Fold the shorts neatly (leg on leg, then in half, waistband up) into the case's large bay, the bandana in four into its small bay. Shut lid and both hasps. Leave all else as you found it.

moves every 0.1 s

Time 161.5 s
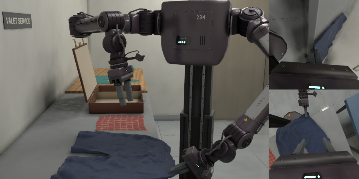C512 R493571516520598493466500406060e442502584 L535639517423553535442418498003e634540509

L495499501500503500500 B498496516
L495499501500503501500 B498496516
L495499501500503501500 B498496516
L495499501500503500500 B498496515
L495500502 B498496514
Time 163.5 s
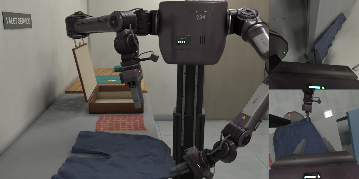C512 R504571509521598496482500402060e443502567 L535639517422553534443418497003e631540522

L499499501 B500499504
B500499503
B500499503
hold
L500499501499501500500 B500500501
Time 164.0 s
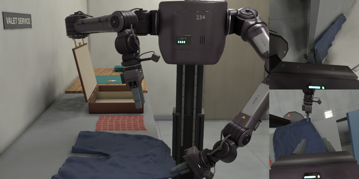C512 R505571508521598497483500401060e443502566 L535639517422553534443418497003e631540523

hold
L501499501500500500500
hold
hold
R493500502e498496503
R485501502500499500500e495490507
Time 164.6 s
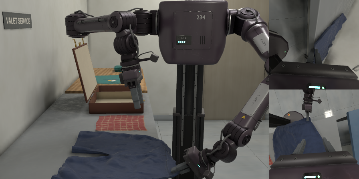C512 R503571508521598497483500401060e442501566 L535639517422553534443418497003e631540523

R479501502499498500500e494488512
R474501503499498501500e493487514 Le497500500
R469502504499498501500e493487516
R466503504499498501500e493487517
R463503504499497501500e494487517
